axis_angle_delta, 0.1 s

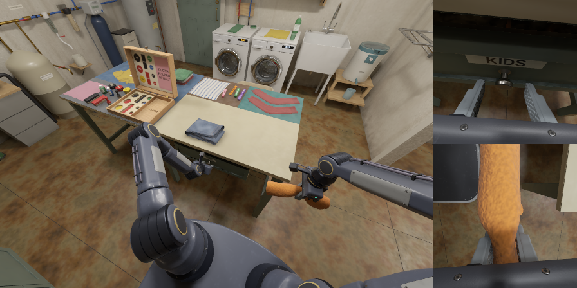R 406 -167 957, 0 8 -100, 100 8 1, 26. L 521 309 697, 71 1 -71, 0 -100 -1, 55. Base. Head 24 50. Camera 43 32 1563, 59 26 -77, 41 -91 0

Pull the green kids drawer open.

right position: 0.0 0.0 0.0; rotation: 0.58 0.77 -0.27 0.1; gripper: 2.5
left position: 0.1 0.0 -0.1
base: 0.0 0.0 0.0
